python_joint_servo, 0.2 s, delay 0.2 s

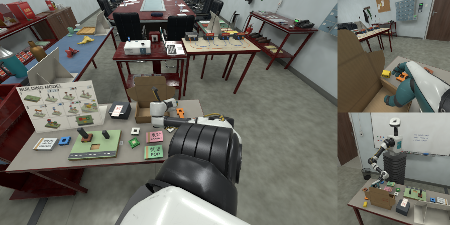R joints -19 48 98 -7 -88 162, 303 -631 124, 49 -46 -74, -68 -73 1, 63, tips 15 8 124, 23 86 125, 6 86 125, -10 40 66, -21 39 60. Torso joints 426. Base. Head -65 48. Camera 25 -74 729, 29 -60 -75, -90 -43 0
arm.servo_j([-0.339, 0.846, 1.711, -0.123, -1.532, 2.825])
arm.gripper.move(0.063)
arm.move_thumb(0.015, 0.008, 0.124)
arm.move_index(0.023, 0.086, 0.125)
arm.move_middle(0.006, 0.086, 0.125)
arm.move_ring(-0.010, 0.040, 0.066)
arm.move_little(-0.021, 0.039, 0.060)
torso.move(0.426)
base.move(0.000, 0.000, 0.000)
head.move(-1.126, 0.837)

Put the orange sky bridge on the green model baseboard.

arm.servo_j([-0.348, 0.920, 1.568, 0.094, -1.620, 2.862])
arm.gripper.move(0.064)
arm.move_thumb(0.015, 0.007, 0.124)
arm.move_ring(-0.010, 0.041, 0.066)
arm.move_little(-0.021, 0.039, 0.059)
base.move(0.000, 0.000, -0.001)
